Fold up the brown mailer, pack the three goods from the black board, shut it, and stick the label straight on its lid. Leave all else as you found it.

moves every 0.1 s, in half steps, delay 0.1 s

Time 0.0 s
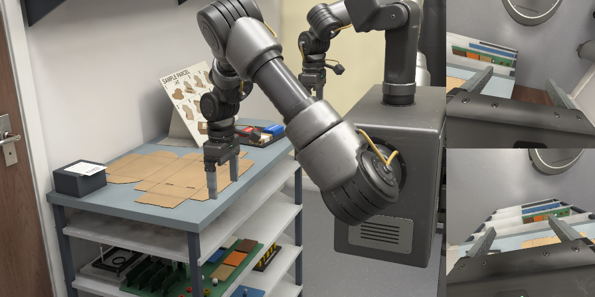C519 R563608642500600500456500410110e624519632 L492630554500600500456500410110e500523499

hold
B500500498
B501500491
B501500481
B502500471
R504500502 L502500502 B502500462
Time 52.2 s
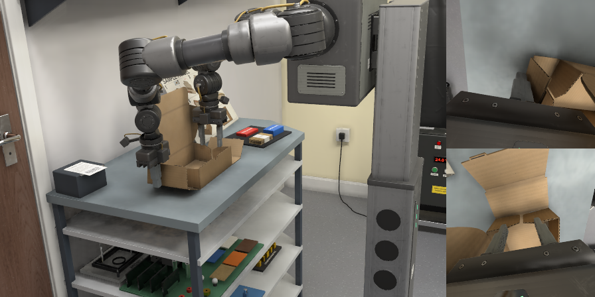C519 R480642680499600500590501456055e520546717 L440650615502600506544494590000e446548560

L512466525530496528500
L512466527534494526513
L512470525532496522500
L510476523525496516525
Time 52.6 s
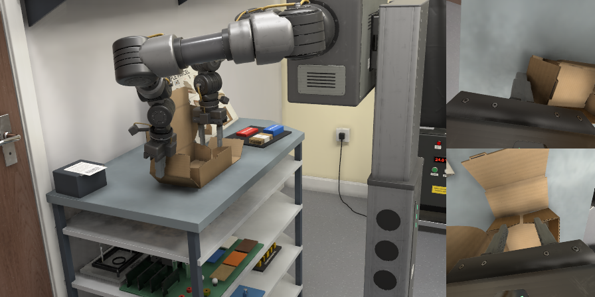C519 R480642681499600500590500456055e520546717 L442644619485596523543485589000e445547551

L508478524523496514500
L506480524521494513511
L508488525519496513500
R500512500 L510496527517496511507
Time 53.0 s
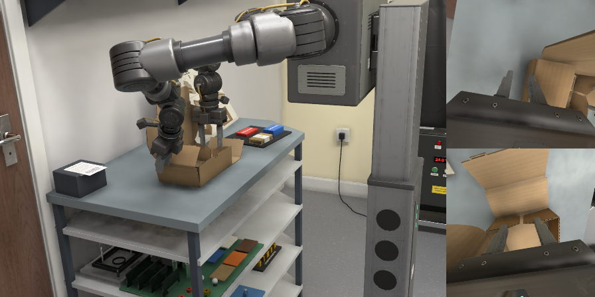C519 R480642681499600500590501456055e520546717 L444639624473589538543476587033e445549544

L514504529515496511500
L514506529513494511500e503524510
L516508531509496511500e504520524
L514510529503498510497
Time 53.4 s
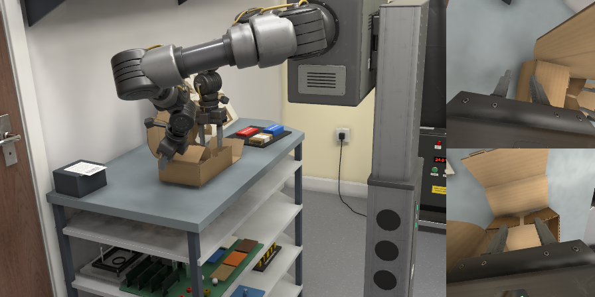C519 R480642681500600500590501456056e520546717 L446639628465582545542471586039e446554545

L514508529499500508500
L512510527497500508494
L510512521493500509500
L507518516486502507500
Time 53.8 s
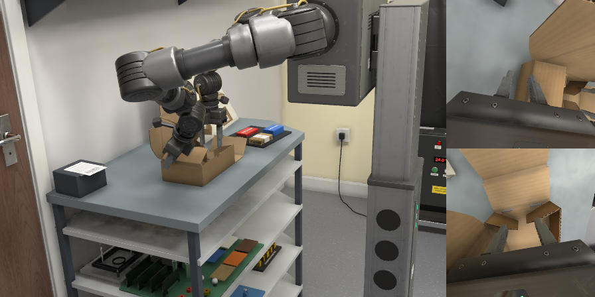C519 R480643681499600501590501456056e520546717 L448640632458579544542473587032e446556551

L507522514482502507500
L507526514480502505496
L507532514480502505500
L505540510480502503500
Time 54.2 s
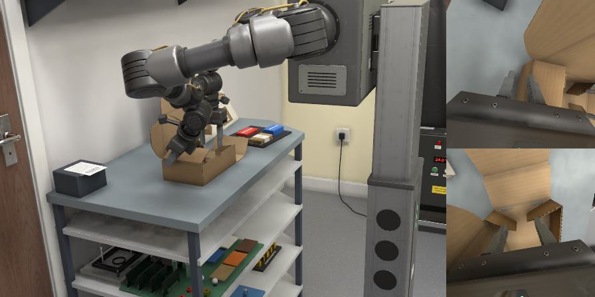C519 R480643681499600501590501456056e520546717 L449640634453579538543483589026e448556560

L501536508482502505500
L500526506484500505500
L502532504488500503500
L502538504490500503485
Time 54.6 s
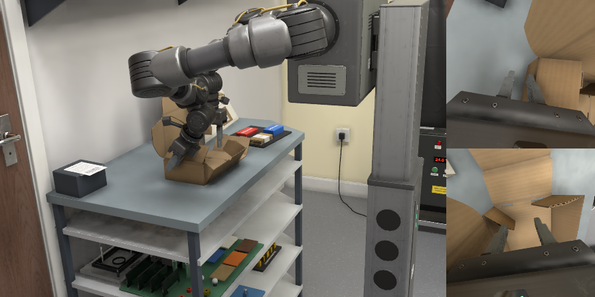C519 R480643681498600501590502456056e520546717 L449644635450581530544494590027e450558569

L498534502492500503500
L496518496494500502473
L495510492
L493508492
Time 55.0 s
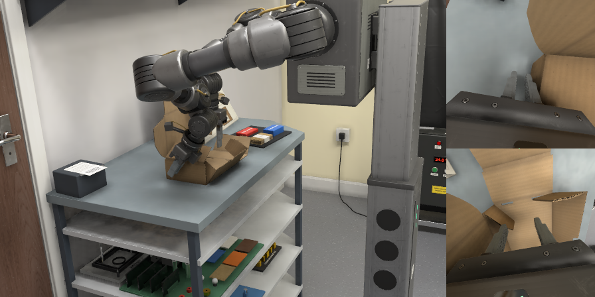C519 R480643681498600501590502456055e520546717 L449650635449582527544499590010e452561572

L496516496
L496524496
L496520498
L496514496496500502500
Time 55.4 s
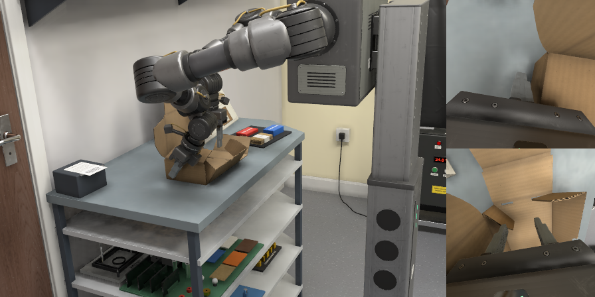C519 R480643681498600501590502456056e520546717 L449651634449582527544498590000e452562571

hold
hold
hold
R506488500498500496503
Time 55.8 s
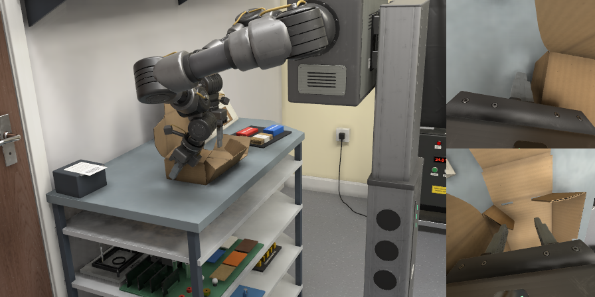C519 R480643681498600501590502456056e520546717 L449652634450582526544498590000e452562571

R516468503498502496507
R545456509498504498500e525468536
R573462515500506498500e538470549
R575478517e540482549 Le503502510
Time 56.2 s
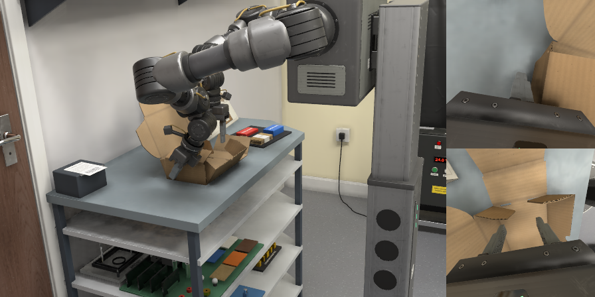C519 R484638681499600500589501455063e522543720 L449652634450582526544498590000e452562571

R559494516e533496536
R531500510e522500522
Re509500509
hold
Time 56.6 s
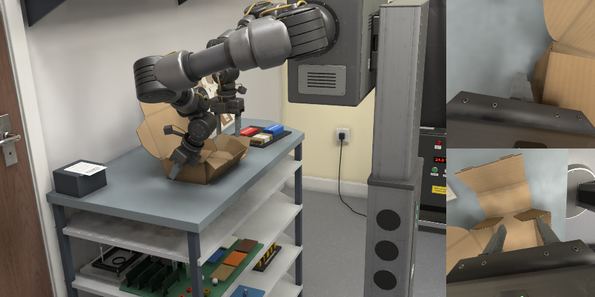C519 R496635684500600500589500453063e529541728 L449652634450582526544498590000e452562571

R498502498500500500500
hold
hold
hold
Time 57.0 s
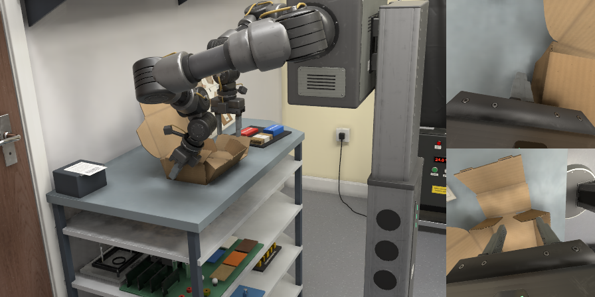C519 R496635684500600500589500453063e529541728 L449652634450582526544498590000e452562571

R488502507502500504524
R477506512505502508540
R471508514505502510540
R471508514505500510534
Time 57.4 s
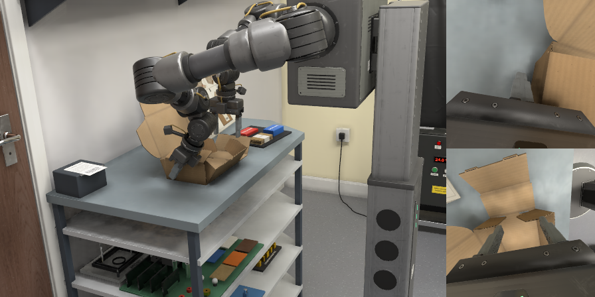C519 R493636685496600502588504453083e529541728 L449652634450582526544498590000e452562571

R479512512505500508500
R486516507
R490514505
R484510507
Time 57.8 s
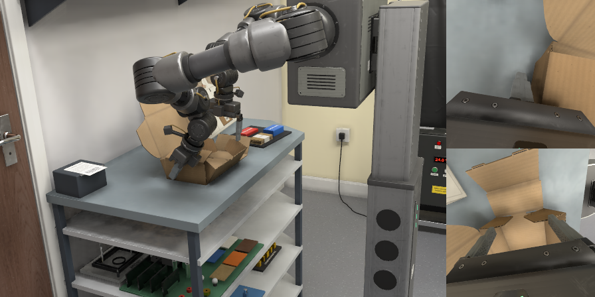C519 R490638687493600504588508453110e529542727 L449652634450582526544498590000e452562571

R483514509498500498500
R483516509496500494500
R486518507495500492500
R490518505495500490489 L496508498
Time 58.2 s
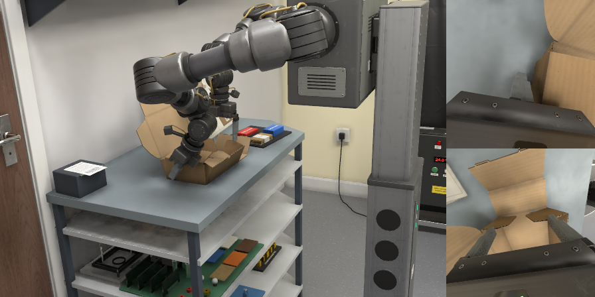C519 R487639689496600501588504453109e528543727 L449652634449582526544499590000e452562571

R494518502
R498516502500500498481
R502518500
R504520500500500498491
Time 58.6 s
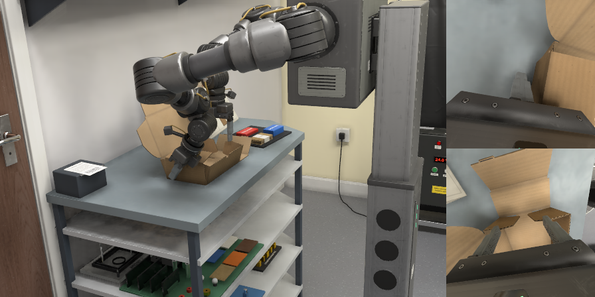C519 R486640689499600500588501453088e527544725 L449652634449582526544499590000e452562571

R504522500
R506526498498498496489
R508528497
R506526500498500496490
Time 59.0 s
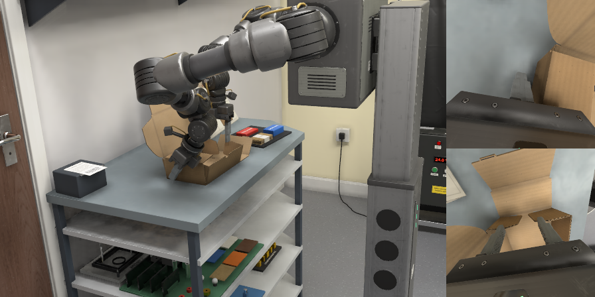C519 R486641689498600501588502453068e527545725 L449653633449582526544499590000e452563571

R504528502
hold
R500522504
hold
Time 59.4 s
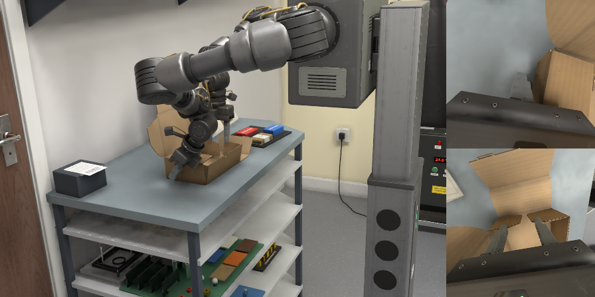C519 R486641689498600500588502453057e527545725 L449653633448582525544500590000e452563572

hold
R500522504500500500494
R498522504502500504487
R498520504504500506500
R498516504504500506494
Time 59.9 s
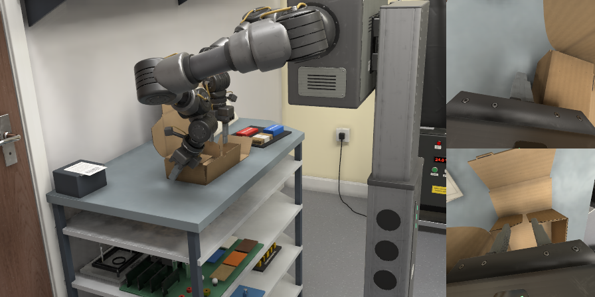C519 R486642689497600501588503453042e527546725 L449653633449582525544500590000e452563572

R498516504504500506500
R498512502502500506500
hold
hold
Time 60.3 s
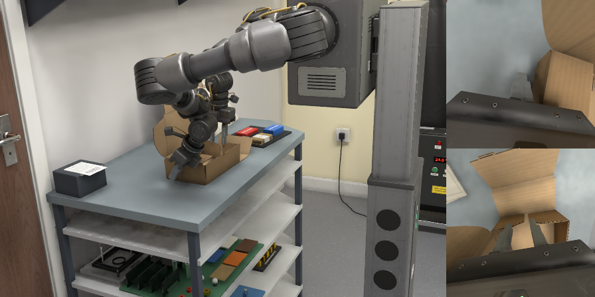C519 R486643689492600504588509453036e528546726 L449653633448582525544500590000e452563572

R500512502
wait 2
R498514504500500498497 L498486502500502498500
R498516504 L498470502502506496510
R496516504 L496452502503508492506
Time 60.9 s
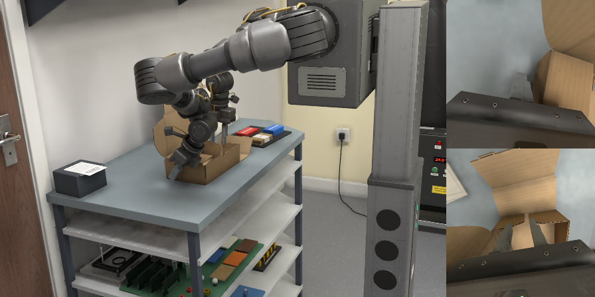C519 R486643689492600504588509453036e528546726 L449652633449582526545500589000e452562571

L496446500505508488518
L492442499509506481500
L492446497514504475527
L492458495514502477500
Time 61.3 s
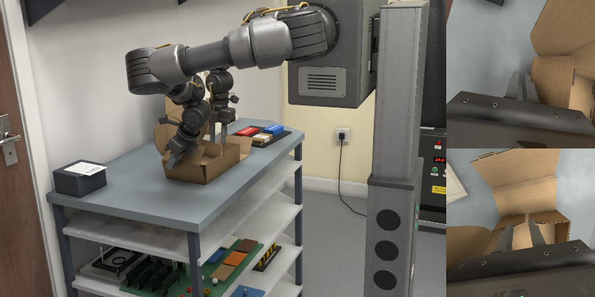C519 R486643689492600504588509453032e528547726 L449642633457584531549493587018e448554564

L492472495513502483500
L496486496507502489500
L496496500
hold
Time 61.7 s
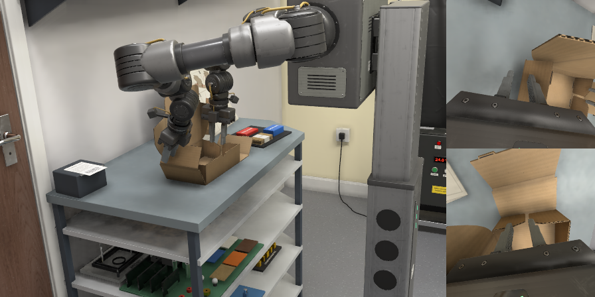C519 R485643689492600505588509453032e528547726 L448635631468586539548480585030e445550552

hold
hold
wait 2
L496504504
hold
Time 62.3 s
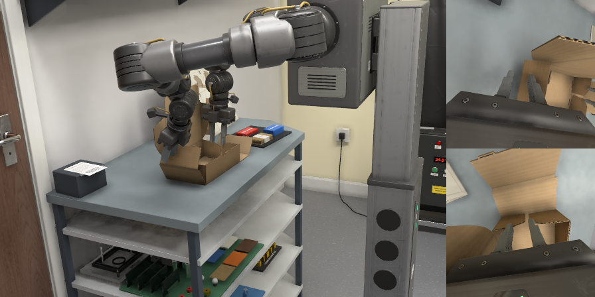C519 R485643689492600504588509453032e528547726 L448635632468586539548479585030e445550552

hold
hold
R498514504505500508504 L501502508502498500503
R496514504507500516500 L503500514504498502507
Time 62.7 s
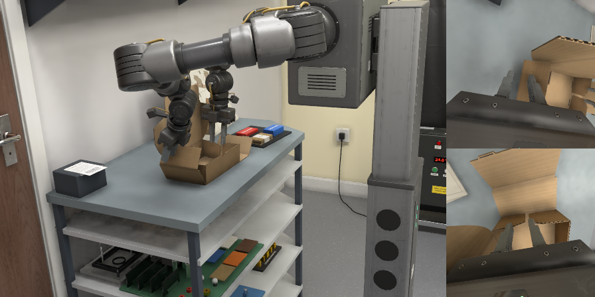C519 R485643689492600504588509453032e528547726 L447635632468586539548479585030e445551552

R498514504507500512500 L510498523506498502500
L514500529508500501506
L519506535510498501500e505514520
L519514537512498503506e507522520
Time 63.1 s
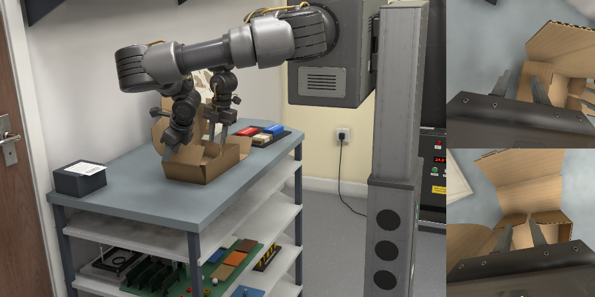C519 R485643689484598509587518454035e528547726 L449634635467584542548476585043e445552554

L517520537514498505500
L514528529513496507500
L510530521507498508500
L507526516498500506494
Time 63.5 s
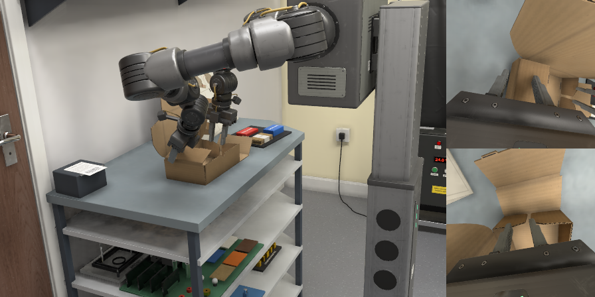C519 R485643690484598509587518454035e528547726 L453638642463579549547470583049e447558557

L503520512492500505500
L503516510490500505500
hold
L500506502
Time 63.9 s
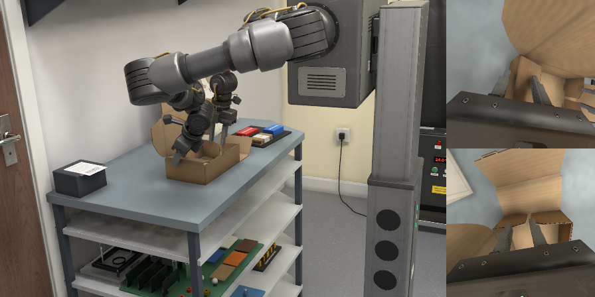C519 R485643690484598509587518454035e528547726 L454641644460579547548475584043e449561562

L498504500
hold
hold
hold
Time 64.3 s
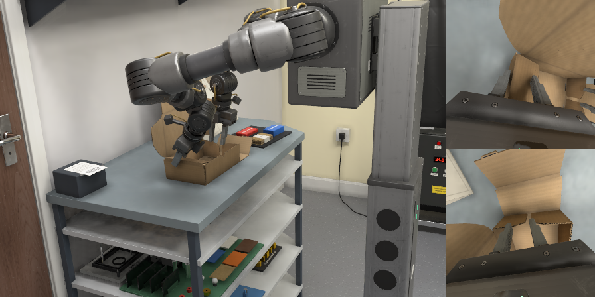C519 R485643690484598509587518454035e528547726 L454642644459579546548476584043e449561563

hold
L498506504494500502494
L500510504488500505490
L500512506486500507500
L498514504486500507487
L498516504486498507500
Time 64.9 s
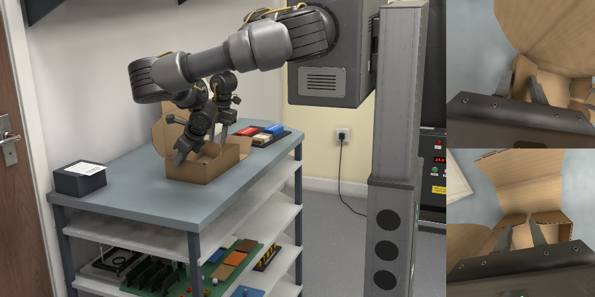C519 R485643689484598509587518454035e528547726 L455643645457580541549482585034e450561567

L500518506486500507494
L500520506486500507500
L503522508486500505500
L503526508490500503500
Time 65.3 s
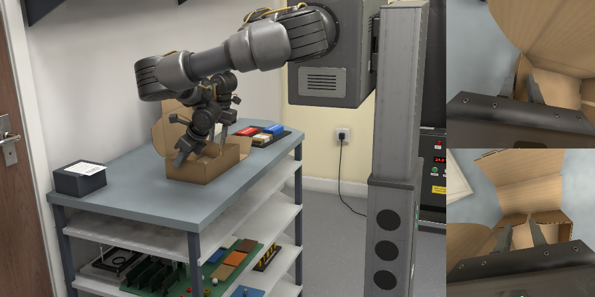C519 R485643689484598509587518454035e528547726 L454645644452581534549493587025e453562575

L502530506494500500490
L500526502496500500490
L498526498496500498490
L498524498498500498491
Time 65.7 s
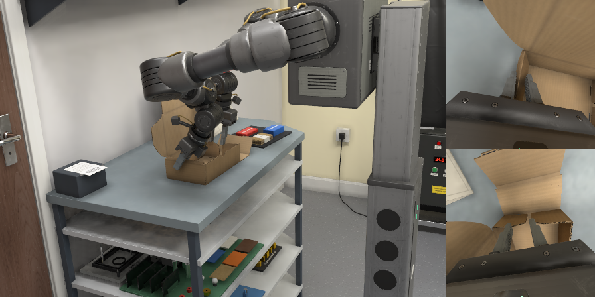C519 R485643689484598509587518454035e528547726 L454647644449581529549499587019e455563579

L498524498498500498491
L500528500500500498493
L500536502498500498494
L502536504498500498495
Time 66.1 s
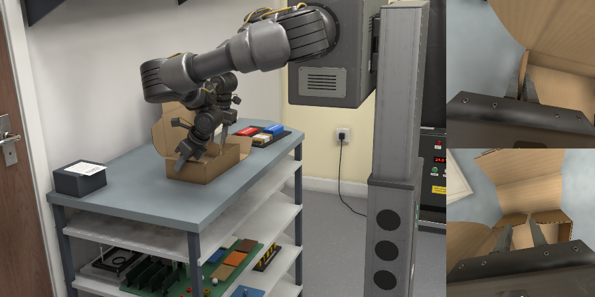C519 R485643689484598509587518454036e528547726 L453649643449581529549500587010e455564578

L502532504498500496495
hold
hold
L502538504498500496509
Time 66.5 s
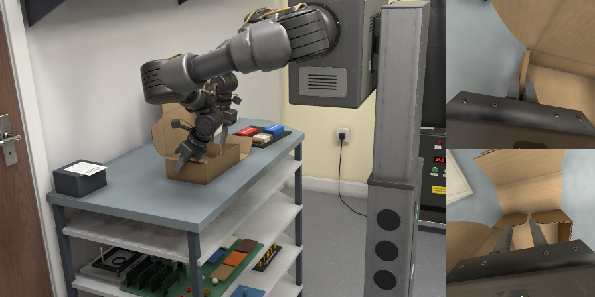C519 R485643689484598509587519454036e528547726 L453650643448581529549500587008e455565578

L502544504
L502556504
L498554504500498498509
L496544504
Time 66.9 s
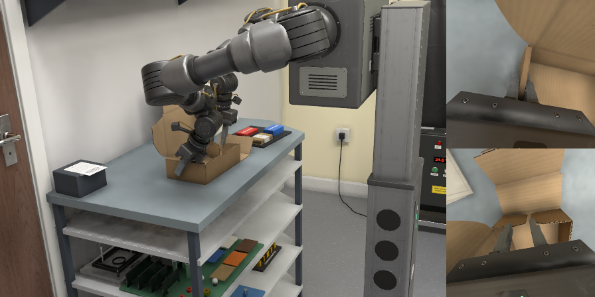C519 R485643689484598509587518454035e528547726 L454653643450582528549500587010e455566578

hold
hold
L492532507507500512500
hold
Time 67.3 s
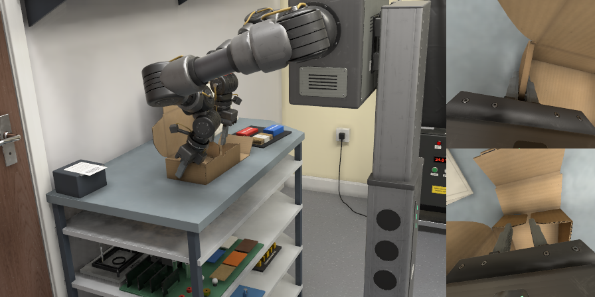C519 R485643689484598509587518454035e528547726 L454654643454585526549500587010e455566578

hold
R502502504498500494500e500492502 L494522506
R504486506495498492496e500476504 L496512506
R509470511493486488500e509468513 L496506504
R513458519493470486489e515462519 L496502502
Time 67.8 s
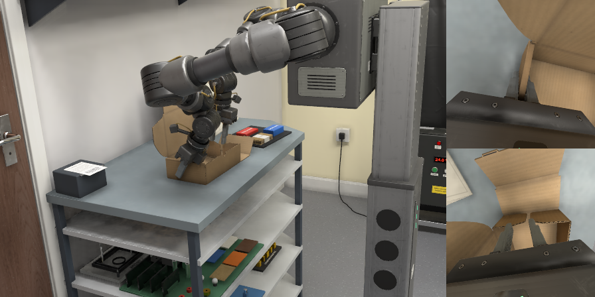C519 R486642690487599507588515455031e528546727 L454654643454585526549500587010e455566578

R522468528495450486500e526470526 L494504498
R527482536495436490491e530472530 L491506493
R529494540495426492500 L489510483502496506500
R525498544497424492495 L484510473502496506500
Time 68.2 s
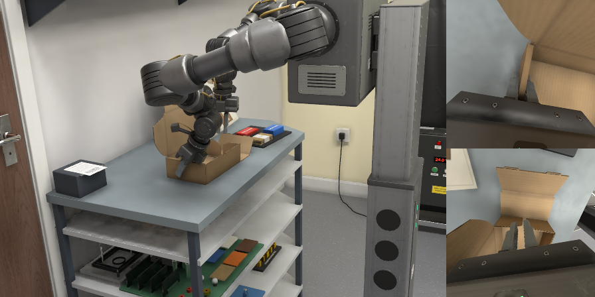C519 R491636696494600500599506488014e533539732 L454653642452583527549499587010e455566577

R517496545498424494500 L482508467503496508500e492500478
R511500543500424498500 L483510463e490498475
R505504546500422502500 L483510465502498506500
R500510550500422504493 L486510471
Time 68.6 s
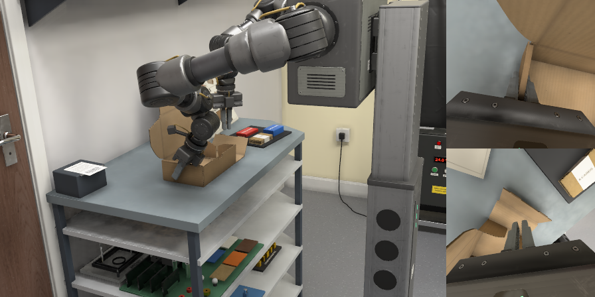C519 R494635704497600497592504539007e539535736 L452653636451583525545500589010e454565574

R494510553498424504500 L489510481
R494514549498426504500 L491510487503500508500
R495528540500436504500e504504506
R496548528500450504500e494514496
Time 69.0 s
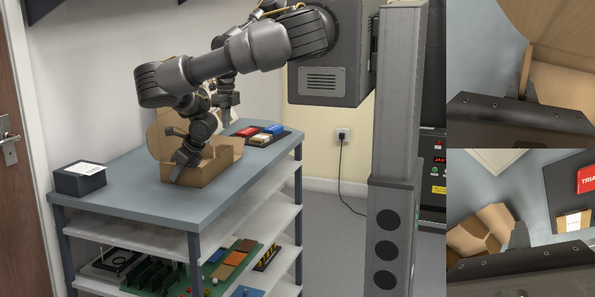C519 R493637714497600494561507579000e542534739 L451653633451584525544499590010e452565570

R495568514500468502500e487538491 L496512496
R494576504e483550487 L496516496
R496564496500496500500
R496540496
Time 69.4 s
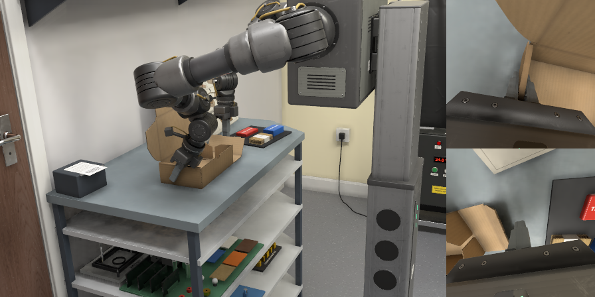C519 R493650717497600493545507589000e540540737 L450654633451584524544499590010e452565570

R496516498
R498506498
hold
hold
hold
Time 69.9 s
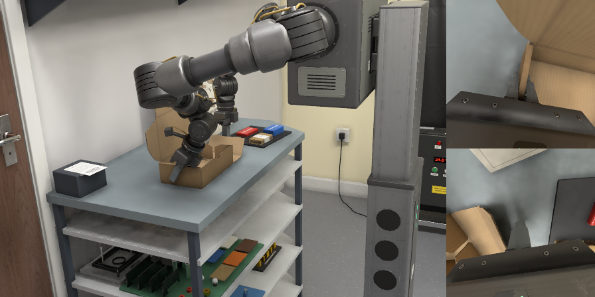C519 R493654717497600493544507589000e539544736 L450654633451584524544499590010e452565570

hold
R498500498
R498500496
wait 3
R488512495500498500500 L498514502503502510490
R479522489500496500500 L498514504503500510500
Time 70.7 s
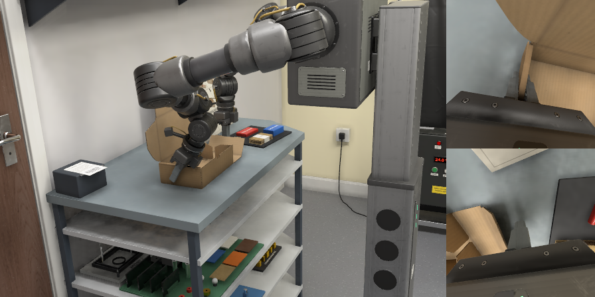C519 R493654716497600493545507589000e539544736 L450654633451584524544499590010e452565570

R477524482 L498514504
R482518479 L498514502505498508500
R488512477
R490506479
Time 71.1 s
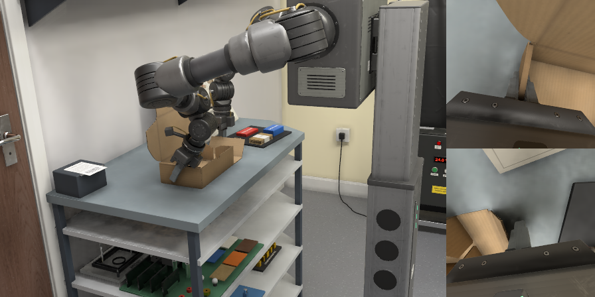C519 R489657713497600493543507590000e535547733 L451654634451584523544500590009e453565571

R491502481
R489502481
R486502475
R484502471
